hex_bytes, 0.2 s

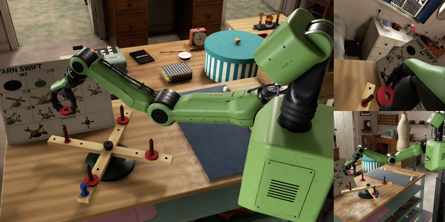R -343 731 979, 3 100 -3, -91 4 41, 42, tips 15 18 124, 24 74 125, 6 74 125, -10 43 56. Base. Camera 947, 0 60 80, 100 -1 0

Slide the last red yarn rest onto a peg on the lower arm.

8B98518357957F6770B93800800800800800800800800800800800800800800800
